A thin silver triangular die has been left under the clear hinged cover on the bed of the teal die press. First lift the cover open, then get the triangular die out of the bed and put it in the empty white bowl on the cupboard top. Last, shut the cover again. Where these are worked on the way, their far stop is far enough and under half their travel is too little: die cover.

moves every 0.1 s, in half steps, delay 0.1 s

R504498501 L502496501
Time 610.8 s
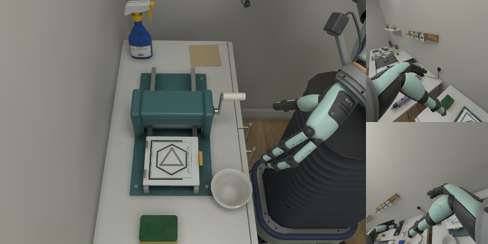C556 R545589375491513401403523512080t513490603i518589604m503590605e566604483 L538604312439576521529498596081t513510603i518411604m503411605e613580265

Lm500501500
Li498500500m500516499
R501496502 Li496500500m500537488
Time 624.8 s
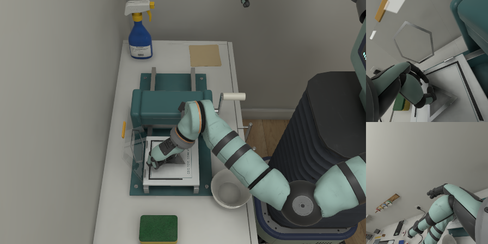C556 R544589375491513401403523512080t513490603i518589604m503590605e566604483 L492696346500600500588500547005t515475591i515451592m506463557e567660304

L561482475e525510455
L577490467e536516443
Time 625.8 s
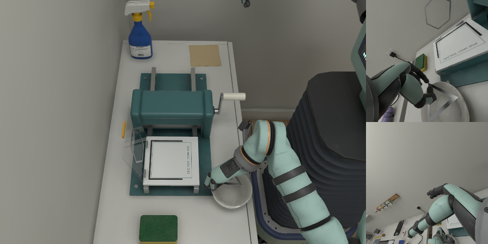C556 R545589375491513401403523512080t513490603i518589604m503590605e566604483 L532697328499600500588500547005t515475591i515451592m506463557e592667276

L511516497
L504510501499500498500
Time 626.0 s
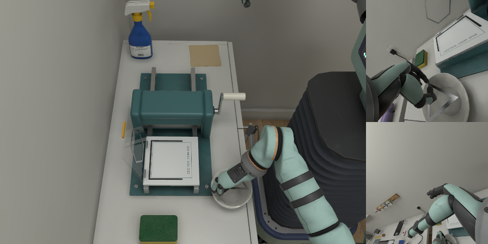C556 R544589375491513401403523512080t513490603i518589604m503590605e566604483 L533699327500600500588500547005t515475591i515451592m506463557e593667275

hold
L502496501
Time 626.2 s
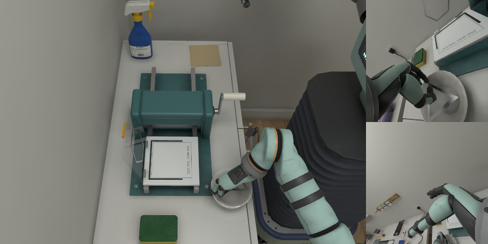C556 R544589375491513401403523512080t513490603i518589604m503590605e566604483 L533700327500600500588500547005t515475591i515451592m506463557e593667275

hold
L502496501499500502500
L502500501496500507500
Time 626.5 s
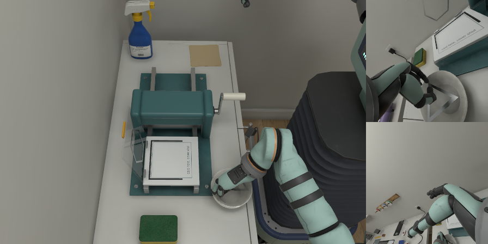C556 R544589375491513401403523512080t513490603i518589604m503590605e566604483 L533699327500600500588500547005t515475591i515451592m506463557e593667275

L502504501494500513500
L504506501491500518500
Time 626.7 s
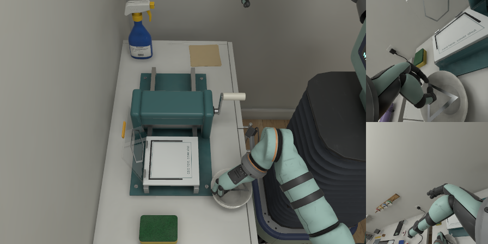C556 R544589375491513401403523512080t513490603i518589604m503590605e566604483 L533700327497600498588504547005t515475591i515451592m506463557e594668275

L503508503487500524500
L503510503487500524500
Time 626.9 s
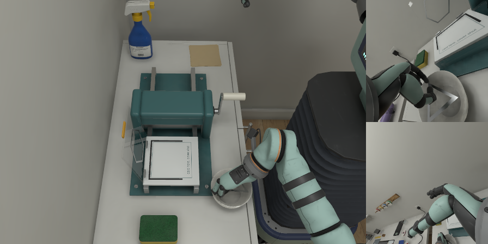C556 R544589375491513401403523512080t513490603i518589604m503590605e566604483 L533701327489599494587512547005t515475591i515451592m506463557e595670276

L503510503487500524500
L504506501490500520500
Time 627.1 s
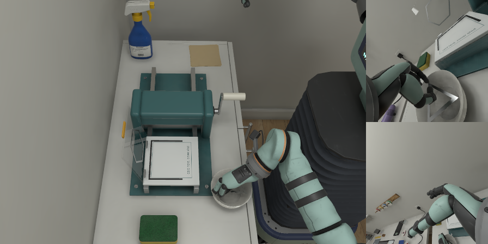C556 R544589375491513401403523512080t513490603i518589604m503590605e566604483 L533702327480597489586522546005t515475591i515451592m506463557e597671276

L502504501492500514500t500498499i500503498m500500499
Lt500499500i500501500
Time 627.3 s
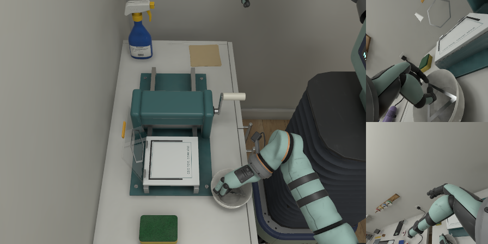C556 R544589375491513401403523512080t513490603i518589604m503590605e566604483 L532703327474595486584530545005t515475591i515451592m506463557e597672277

Lt500501500i500499500m500500501
Lt500502500i500498500m500500501
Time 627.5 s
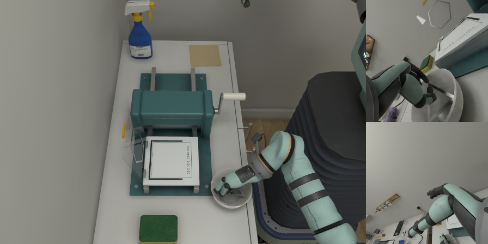C556 R544589375491513401403523512080t513490603i518589604m503590605e566604483 L532703327472595485584532545005t515475591i515451592m506463556e597672277

Lt500502500i500497500
Li499495500m500500502
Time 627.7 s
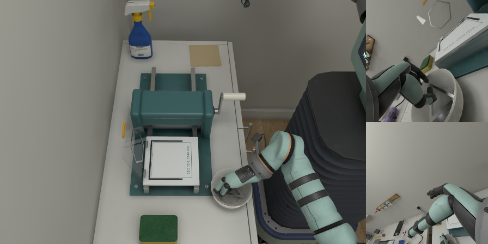C556 R544589375491513401403523512080t513490603i518589604m503590605e566604483 L532703327472595485584532545007t515476591i515449592m506463557e597672277

Lt500499500m500500504
Lt500499500
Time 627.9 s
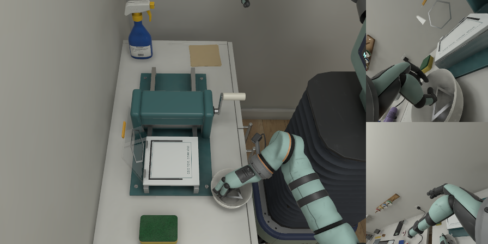C556 R544589375491513401403523512080t513490603i518589604m503590605e566604483 L532703327472595485584532545009t515477591i515447592m506463558e597672277

Lm500500503
hold
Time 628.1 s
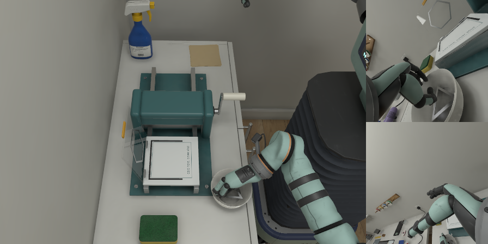C556 R544589375491513401403523512080t513490603i518589604m503590605e566604483 L532703327472595485584532545009t514476591i514445592m506463561e597672277

hold
L502488501499500502500
L501476502e492492498
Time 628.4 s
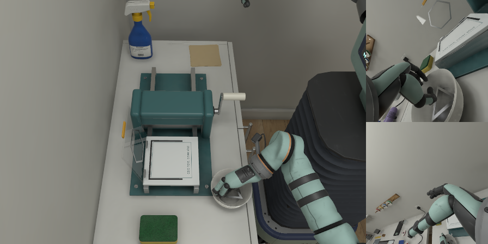C556 R544589375491513401403523512080t513490603i518589604m503590605e566604483 L532703327472595485583532545009t514476591i514445592m506464562e597672277

L497458503500502500500
L490444506500506500500
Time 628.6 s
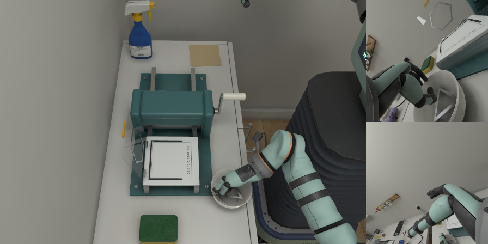C556 R544589375491513401403523512080t513490603i518589604m503590605e566604483 L532700327471595485583533544009t514476591i514445592m506464562e596671277

L467438514500514500500
L444434522500522500500t500501500
